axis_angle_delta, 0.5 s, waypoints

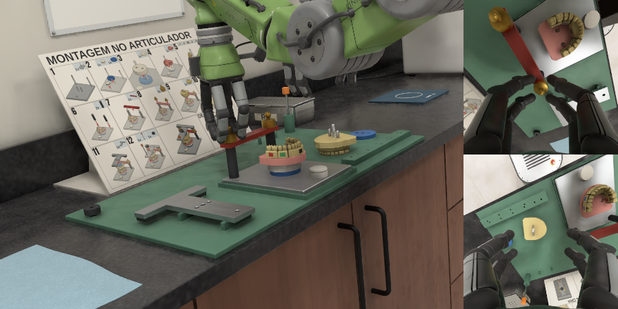R 475 -121 147, 0 0 -100, 33 94 0, 84, tips 18 -50 147, 18 50 147, -18 50 147, -18 -50 147. L 533 87 104, 0 0 -100, -88 47 0, 17, tips 19 17 147, 18 -17 147, -18 -16 147, -18 17 146. Base. Camera -194 808 327, 69 -68 -25, -72 -68 -13

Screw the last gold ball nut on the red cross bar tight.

right position: 0.0 0.0 0.0; gripper: 8.4; thumb: 0.0 0.0 0.0; index: 0.0 0.0 0.0; middle: 0.0 0.0 0.0; ring: 0.0 0.0 0.0
left position: 0.0 0.0 -0.1; rotation: 0.01 0.00 1.00 63.7; gripper: 0.8; thumb: 0.0 -0.5 0.0; index: 0.0 0.5 0.0; middle: 0.0 0.5 0.0; ring: 0.0 -0.4 0.0
base: 0.0 0.0 0.0
